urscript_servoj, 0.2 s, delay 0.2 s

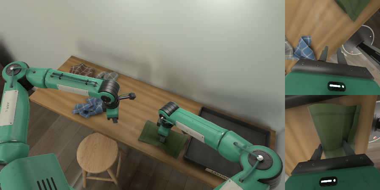R joints 106 27 -118 102 -80 68 -22, 570 -104 18, 0 -1 -100, -100 -2 0, 66. L joints 101 40 -96 116 98 -87 16, 500 134 109, 1 -1 -100, -86 -50 0, 30. Torso joints 575. Base. Camera 133 -191 927, 53 26 -80, 44 -90 0
servoj([1.8455, 0.4741, -2.0523, 1.7724, -1.3972, 1.1873, -0.3826]) # right
rq_move(102) # right
servoj([1.7611, 0.6917, -1.6735, 2.0297, 1.7032, -1.5136, 0.2828]) # left
rq_move(184) # left
set_torso([0.575])
set_base([0.000, 0.000, 0.0000])

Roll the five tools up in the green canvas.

servoj([1.8438, 0.4733, -2.0527, 1.7709, -1.3972, 1.1870, -0.3832]) # right
rq_move(113) # right
set_base([0.000, 0.000, -0.0001])
